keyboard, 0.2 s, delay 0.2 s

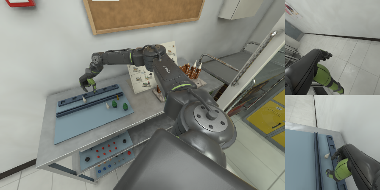R -326 456 483, -1 99 -16, -99 1 12, 21, tips 15 22 124, 16 72 126, 7 44 74, -10 40 66, -22 39 60. L -492 310 -311, -1 100 0, 99 1 -10, 96, tips 15 12 123, 21 -106 124, 4 -106 125, -13 -107 122, -28 -104 102. Base. Head -52 46. Camera 566, 0 72 70, 100 0 0

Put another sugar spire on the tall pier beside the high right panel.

R> a17 f13 s2
